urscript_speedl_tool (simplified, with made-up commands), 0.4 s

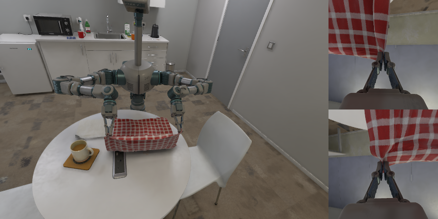R -211 543 543, 15 50 -85, 98 0 18, 2. L 139 544 604, 17 51 -85, 98 -2 18, 3. Base. Camera 1562, 6 57 82, 100 -10 0

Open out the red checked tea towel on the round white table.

right: speedl(in_tool([0.089, 0.001, 0.217, 0.00, 0.26, 0.02]), a=5)
right: rq_move(243)
left: speedl(in_tool([0.087, -0.002, 0.217, 0.00, 0.23, 0.00]), a=5)
left: rq_move(241)
set_base([0.000, 0.000, 0.000])
